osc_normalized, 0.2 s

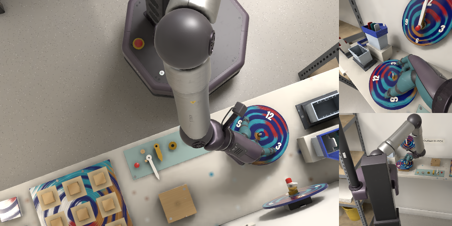R 482 -168 61, -3 59 -81, 100 4 0, 64, tips 15 -8 124, 15 99 126, 6 44 74, -10 41 65, -21 39 60. Base. Camera 411 -420 1320, -10 8 -99, 61 79 1

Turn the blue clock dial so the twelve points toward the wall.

[0.003, -0.002, 0.002, -0.005, -0.012, -0.268, -0.03, 0.000, 0.000, 0.000, 0.000, 0.000, 0.000, 0.000, 0.000, 0.000, 0.000, 0.000, 0.000, 0.000, 0.000, 0.000, 0.000, 0.000, 0.000]
